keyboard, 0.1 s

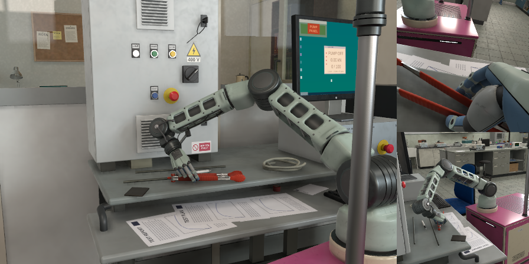R -17 371 1315, 49 86 11, 16 4 -99, 27, tips 13 19 104, 20 59 105, 5 58 105, -8 34 53, -17 33 48. Camera 1099, 0 16 99, 100 0 0

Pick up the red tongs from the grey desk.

> r1 x17 thumb 1 1 1 index 1 -1 0 ring 0 0 -1 little 0 0 -1
